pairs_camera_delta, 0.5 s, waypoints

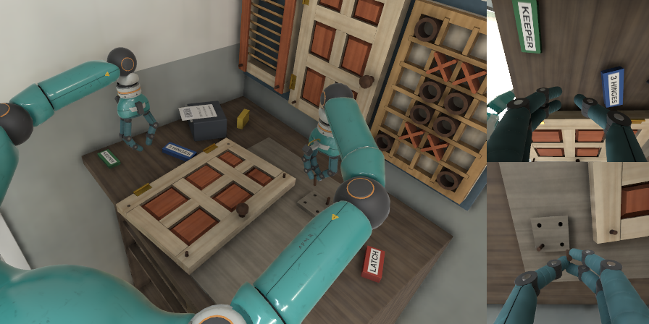R 201 34 992, -6 76 64, -68 -50 54, 0, tips 0 -6 145, 12 10 147, -12 3 144. L -288 -55 1056, 8 85 52, 72 -41 56, 18, tips 0 18 146, 12 -17 147, -12 -17 147. Base. Camera 742, 6 -76 -65

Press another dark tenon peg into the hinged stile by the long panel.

R: position x=-177 y=+6 z=-37 rotation rx=+0.5 ry=-1.4 rz=+1.6 thumb thumb_x=+0 thumb_y=+8 thumb_z=-4 index index_x=+0 index_y=-11 index_z=-4 middle middle_x=+0 middle_y=-2 middle_z=-2 | L: position x=+0 y=+0 z=+0 grip=+1 thumb thumb_x=+0 thumb_y=+0 thumb_z=+0 index index_x=+0 index_y=+0 index_z=+0 middle middle_x=+0 middle_y=+1 middle_z=+0 | base forward=+0 left=+0 turn_left=+0.0
